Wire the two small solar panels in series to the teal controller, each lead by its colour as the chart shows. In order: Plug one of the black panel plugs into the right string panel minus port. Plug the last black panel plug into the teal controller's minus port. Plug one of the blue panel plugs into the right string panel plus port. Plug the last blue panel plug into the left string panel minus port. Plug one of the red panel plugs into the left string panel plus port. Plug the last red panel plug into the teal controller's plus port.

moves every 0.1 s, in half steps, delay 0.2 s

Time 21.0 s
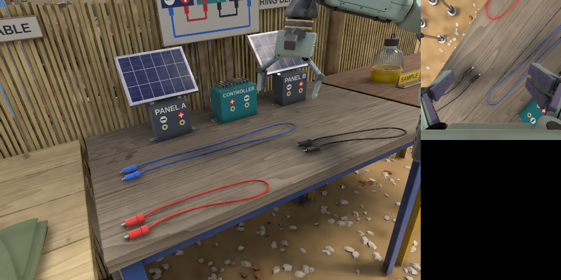C528 R544560415484599494411488544120e639530418

hold
B496503500
B486510500
B473520500
B461528500
B455532500
B456531500
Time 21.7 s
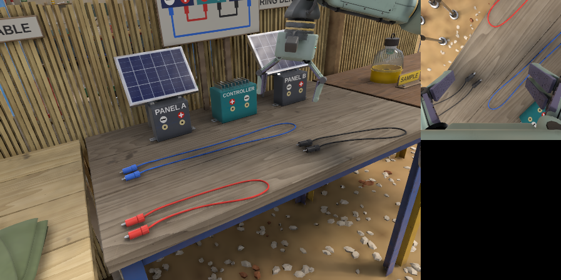C528 R541561404484598494411488544120e637530407

B464526500
B475518500
B489509500
hold
hold
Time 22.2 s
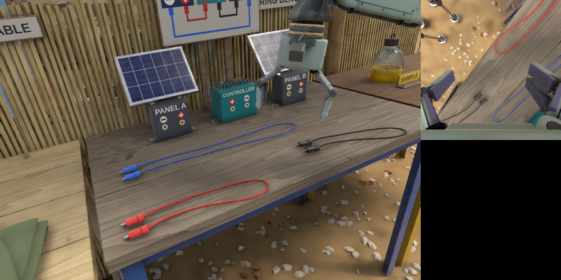C528 R538560383484599495411488544120e633530387

hold
hold
hold
hold
R519510519497508506460
R542520541493516513460
